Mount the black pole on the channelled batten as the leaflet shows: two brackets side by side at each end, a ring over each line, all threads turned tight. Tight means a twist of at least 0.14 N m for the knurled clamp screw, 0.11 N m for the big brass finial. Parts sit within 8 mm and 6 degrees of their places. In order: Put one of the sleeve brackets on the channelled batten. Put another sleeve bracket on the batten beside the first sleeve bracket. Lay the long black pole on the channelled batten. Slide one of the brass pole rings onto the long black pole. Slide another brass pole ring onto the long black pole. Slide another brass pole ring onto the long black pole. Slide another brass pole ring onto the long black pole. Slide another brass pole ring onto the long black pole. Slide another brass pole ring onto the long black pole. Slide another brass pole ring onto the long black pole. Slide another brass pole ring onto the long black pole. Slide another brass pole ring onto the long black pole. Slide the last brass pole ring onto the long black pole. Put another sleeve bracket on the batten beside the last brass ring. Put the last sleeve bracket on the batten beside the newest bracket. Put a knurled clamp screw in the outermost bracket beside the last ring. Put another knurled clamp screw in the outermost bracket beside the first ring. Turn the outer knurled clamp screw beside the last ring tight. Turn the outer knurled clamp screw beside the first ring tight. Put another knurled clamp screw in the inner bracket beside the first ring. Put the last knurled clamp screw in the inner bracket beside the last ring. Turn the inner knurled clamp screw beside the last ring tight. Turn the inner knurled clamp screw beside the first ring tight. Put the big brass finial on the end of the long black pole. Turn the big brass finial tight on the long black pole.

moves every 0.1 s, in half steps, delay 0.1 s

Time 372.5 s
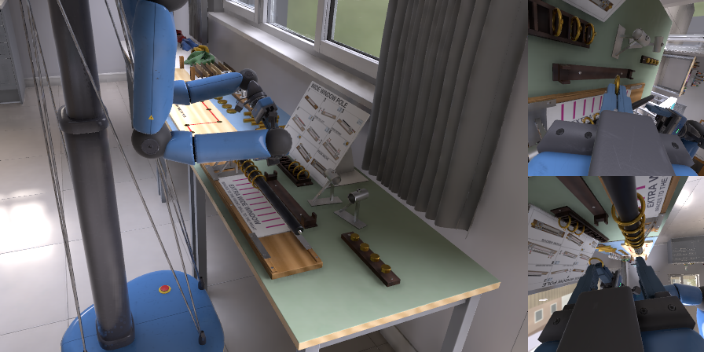C527 R504644572486542590402509481064e433611513 L513646606551558437523420444005e408611615

R516472509556498523500 L473470414434502474500
R513478506546500519500 L474476422439502476500
R508484505533500513500 L477482436450502481500
R505490502523500508500 L480486448460502485500
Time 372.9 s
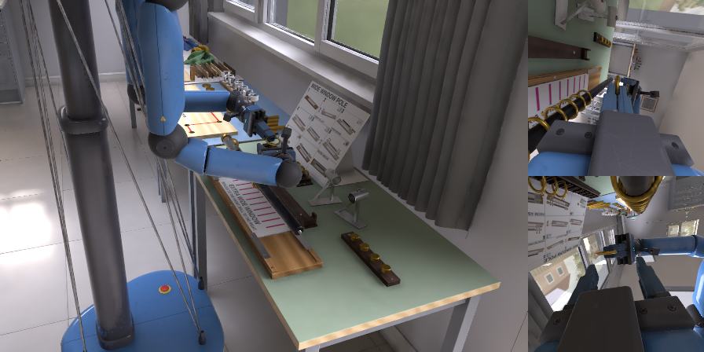C527 R507639573482505598402501482064e442611513 L507640589557516419506401484005e400611612

R503494501 L484490463470502490500
L489494476480502493500
L495498487
L499500496497500499500
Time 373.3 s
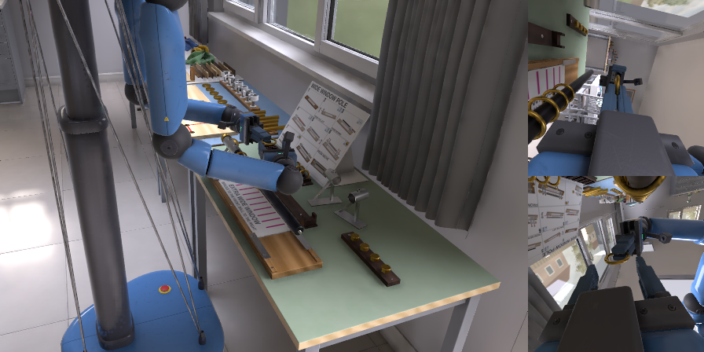C527 R508638573482500598402500482064e443611513 L505639583556500417500400500005e399611612

hold
hold
R492502523501500502500
R486504542
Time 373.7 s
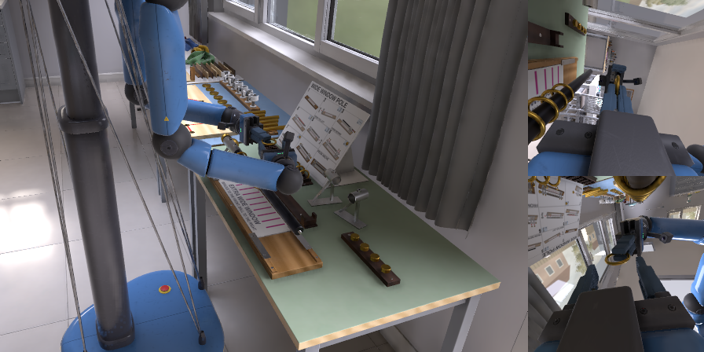C527 R507639575482500598402500482064e443611513 L505639583556500417500400500005e399611612

R488504546
R492500540500500500481
R494500524
hold
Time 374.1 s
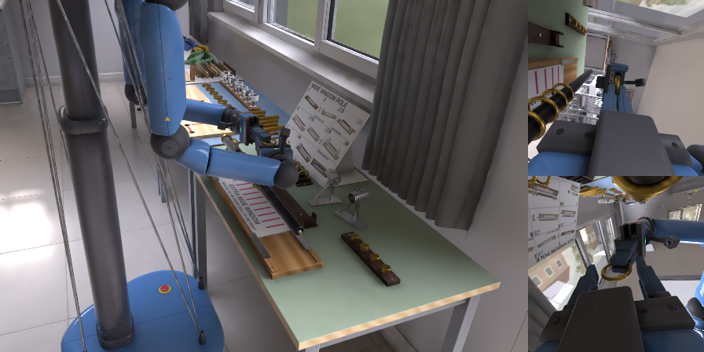C527 R505639584482500598402500482064e442611513 L505639583556500417500400500005e399611612

hold
hold
hold
L500500500500500500516
R500500500500500500494
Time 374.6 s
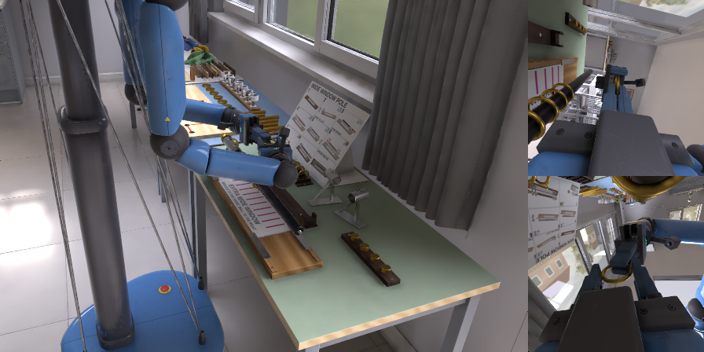C527 R505639583482500598402500482050e442611513 L505639583556500417500400500005e399611612

hold
R500498500
R500498496 L499500503
R509500473499500498500 L491502521504500500500
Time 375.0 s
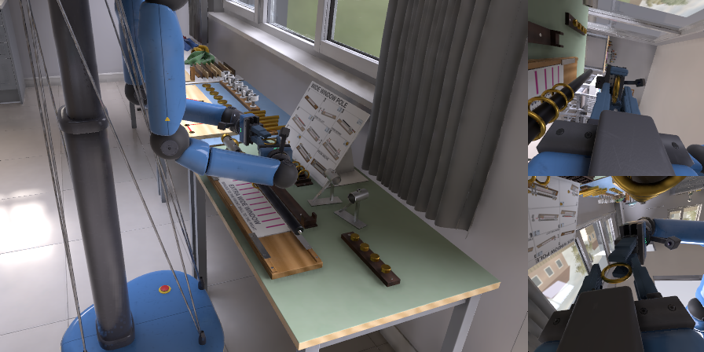C527 R505639583482500598402500482050e442611513 L505639583556500417500400500021e399611612

R521500445494500496500 L485506538510500503500
R545502423484504491500 L496514540518500508500
R568504409475506484500 L514526537531500514500
R578508401467506481500 L534538543548500520500
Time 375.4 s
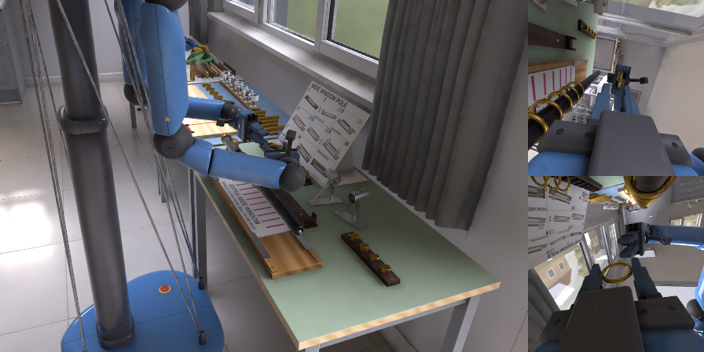C527 R514639568485512598401505484050e446611513 L504642591556515418506401486021e400611612

R576514398460506479500 L546550553563500525500
R573518395455506479500 L550554562570500526500
R569520390453506478500 L548554569571498528500
R563524386450504476500 L547552572574498529500
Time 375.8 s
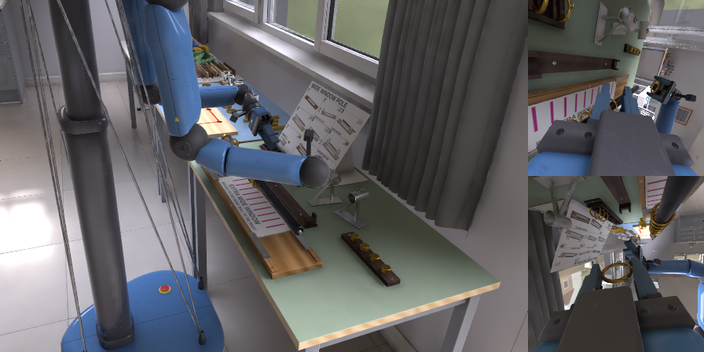C527 R530643545494543590402516486050e456611511 L515654604548562438524423441021e411611616

R560528383446504478500 L547552572574500529500
R556530380443504479500 L544548571571500528500
R551534377440502478500 L541544568568498527500
R542540376438500477500 L536534559559498524500
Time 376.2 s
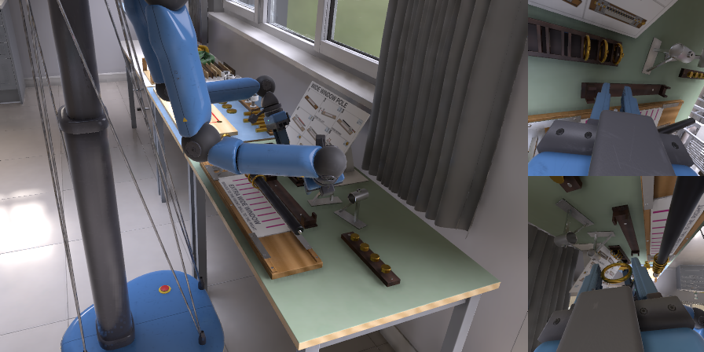C527 R542650519505575566405525479050e464609507 L524664620531593480536469412021e428608617

R528544378436500480500 L528526549548500520500
R502546394440500483500 L518518536535500512500
R478550416446498487500 L511510522523500508500
R452552443456498491500 L502504512
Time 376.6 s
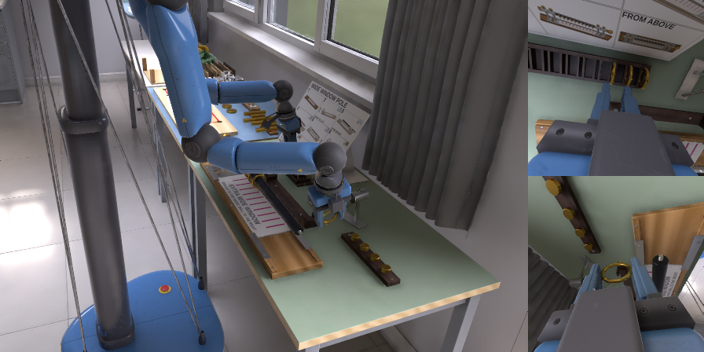C527 R544661497516595529409525467050e459610508 L529668628520598507538498408021e438604616

R436550469466498496500 L500500504503500501500
R439540487478498498500
R454528496487500499500
R476514499
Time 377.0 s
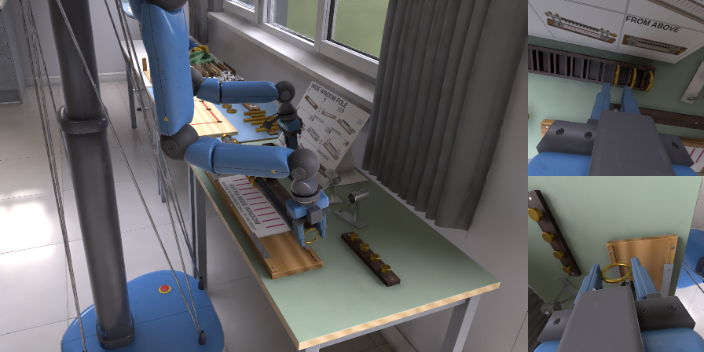C527 R531669492518598511410521462050e446611513 L529668628520598508538500408021e439604616

R493504498498500501500
hold
hold
R493500516499500498500
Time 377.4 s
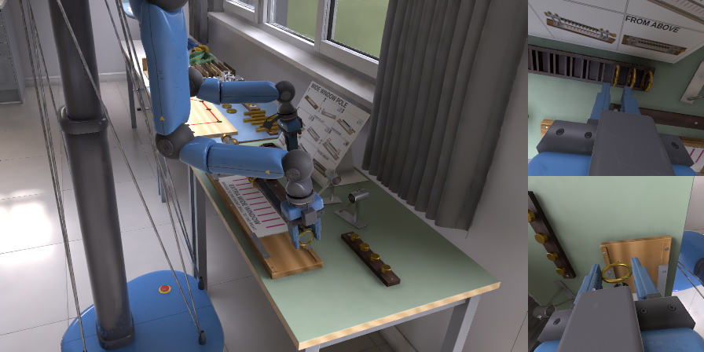C527 R531670492518598510410520462050e445611513 L530669628520598508538500408021e439604616

R484498532
R480498542
R479498547
R476498559 L500500500
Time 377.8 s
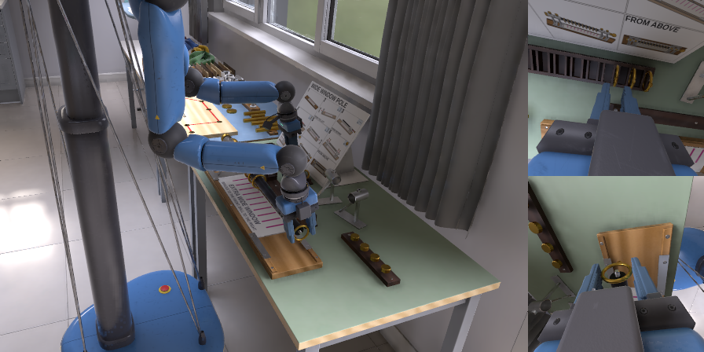C527 R526670502519598510410521462050e439611515 L529669628520598508538500408021e439604616

R470498572500500500500
R465498586
R459498599
R457496605
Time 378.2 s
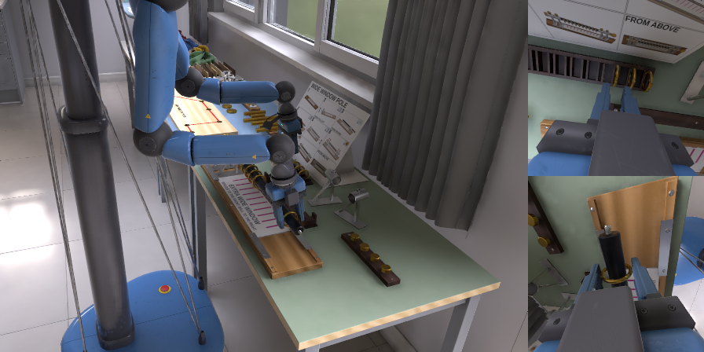C527 R519669519519598509410521462050e428610513 L530669628520598508538500408021e439604616

R457496605502500499500 L500502500
R457498605 L503520501
R458498602 L507538502
R461498599 L508546503
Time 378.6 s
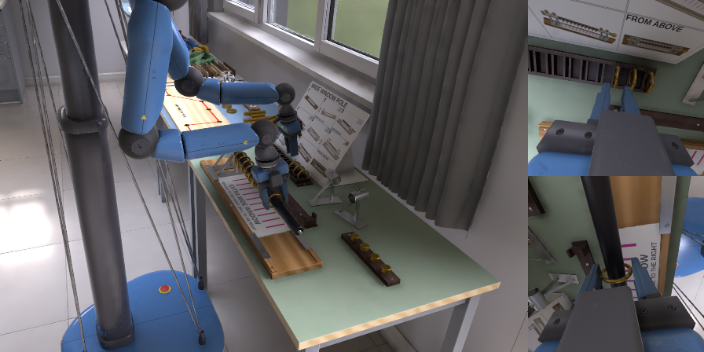C527 R509669541519598509410521462050e425609505 L530673629520598508538500408021e440603616

R464498591 L508546503
R473498568 L508540503
R481498546 L506532504
R490500523 L503518501
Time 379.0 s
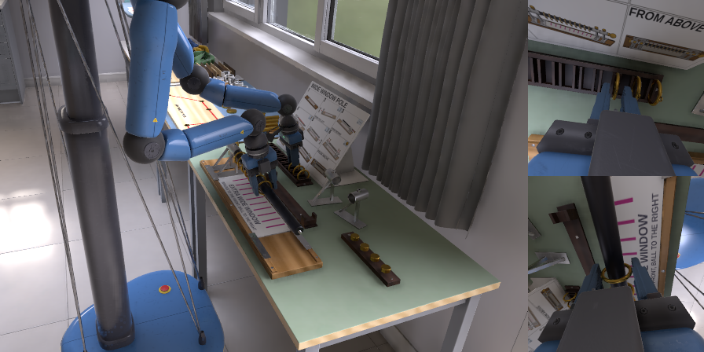C527 R503669557519598509410521462050e429609501 L532682629519598508538500408021e444601617

R497500508
hold
hold
R502502499
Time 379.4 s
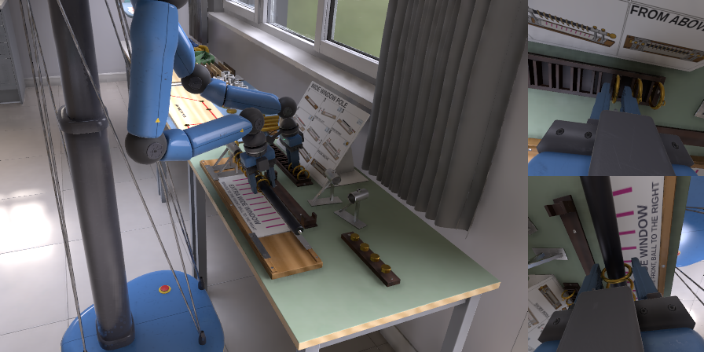C527 R503669558519598510410521462050e430609501 L532683629520598508538500408021e444601617

hold
R502504499498500501500
R499504498498500501514 L500498500501500502478
hold
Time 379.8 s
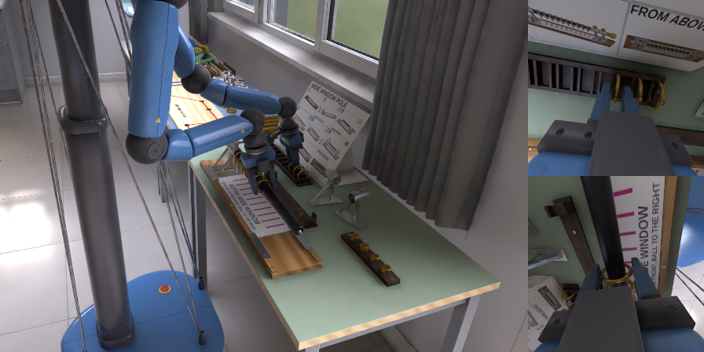C527 R503669557518598509410520462050e430610502 L532683629519598508538500408021e445601617

R500500500
hold
hold
hold
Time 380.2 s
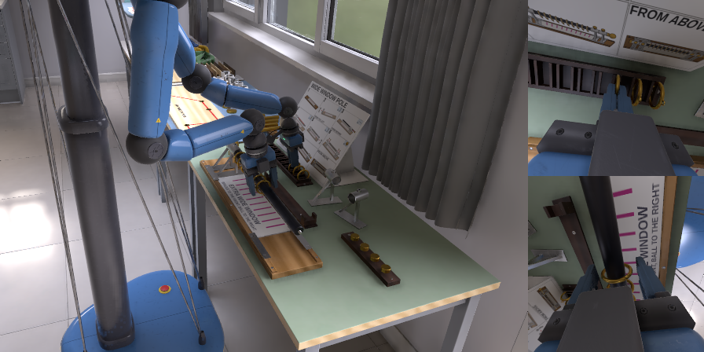C527 R503670557518598509410520462064e430610502 L532682629519598508538500408006e445601617

R500496500 L498496501
R500476500503500501500 L495476498499500498500
R498456501505500502500 L490452495497500497500
R498452505512502504500 L479434489487500494500
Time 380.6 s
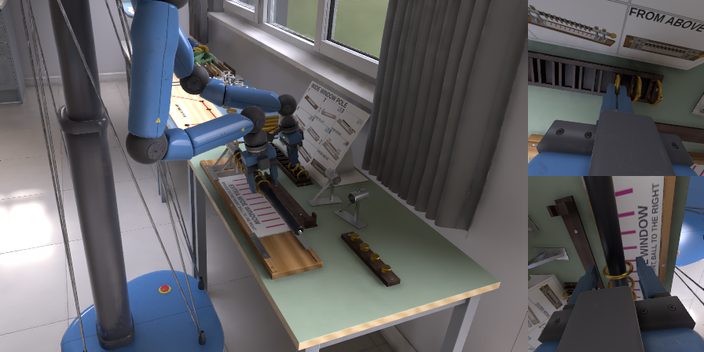C527 R503665558518598511410520463064e430609502 L531677629520598507538499408005e441603617

R498458511523502508500 L469426482475500490500
R498462518535500514500 L463422471461500483500
R500460523548500520500 L461424459451498478500
R503462529558502523500 L459432445444498477500
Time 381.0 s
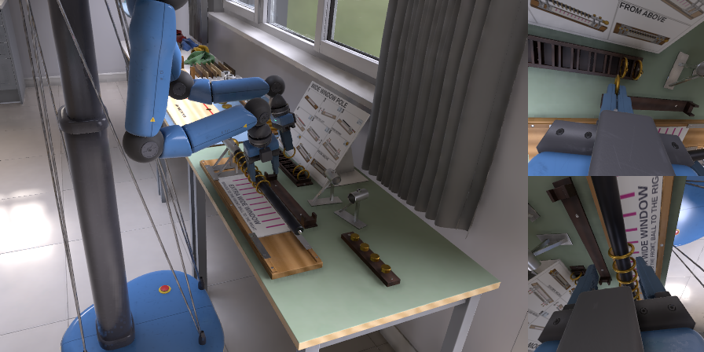C527 R503656561508593535407520469064e427609505 L523661623532593482537470412005e426608618

R506462532561502526500 L461438433437500475500
R507464529564500527500 L464446424433500472500
R511466528566500526500 L467454420433500472500
R510468526566500526500 L469460420433500472500
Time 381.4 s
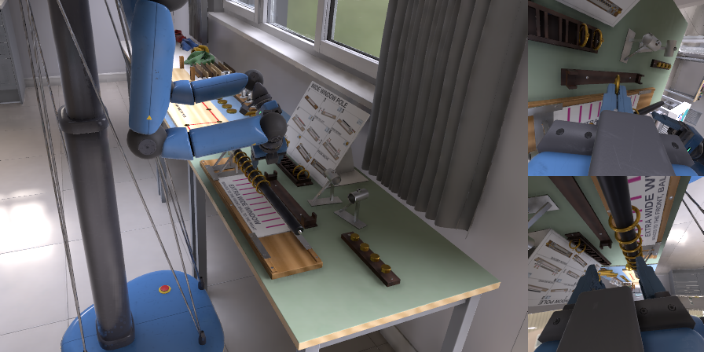C527 R504648568492566575403514478064e430610511 L515649607548567443527427437005e411611616

R511466524563500525500 L469464420433502472500
R510468520561500524500 L469468424437502475500
R508472516555500521500 L472472434442500477500
R509478512548500518500 L475478445452500480500
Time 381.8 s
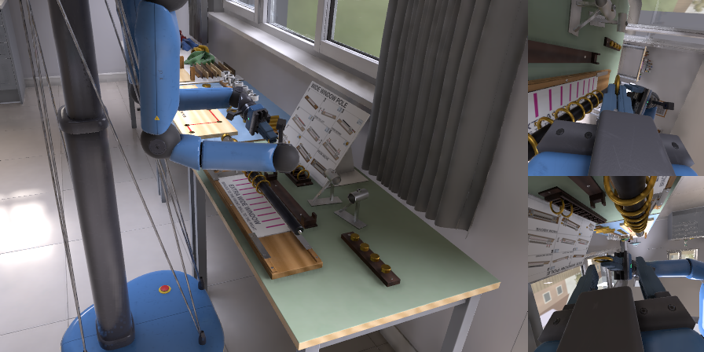C527 R507641572484524596402505482064e438611513 L509642590556525421510403477005e401611612

R507482508538500515500 L479482457462502485500
R505486507526500511500 L483486468472502489500
R501492504517500506500 L490490480482502492500
R501496502 L494496490490502495500
